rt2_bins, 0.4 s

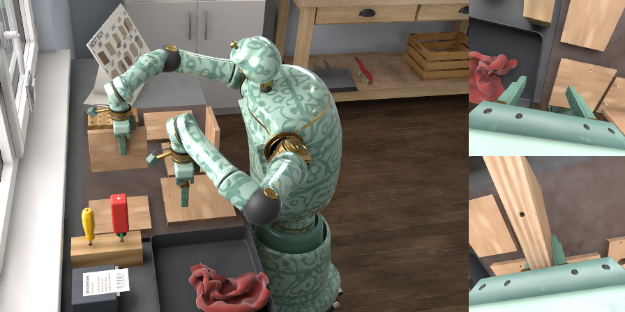R 597 -15 136, 1 2 -100, 3 -100 -2, 18. L 440 279 187, 0 0 -100, -1 -100 0, 80. Base. Camera 586 1482 1215, -19 -78 -59, -98 19 6

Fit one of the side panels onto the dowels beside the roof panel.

0 127 128 133 128 127 128 254 127 128 133 128 128 128 71 128 128 128
